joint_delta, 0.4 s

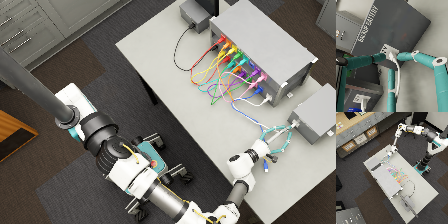R joints 46 76 -89 92 -63 -34 -30, 656 -460 58, 97 -2 -25, -25 1 -97, 28, tips 0 -19 200, 17 9 199, -20 11 200. Torso joints 394. Base. Camera 144 -611 1428, 11 38 -92, 79 -60 -15

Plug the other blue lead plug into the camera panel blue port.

R515491493700885244186504t500497500i502501500m501501500 B500500500
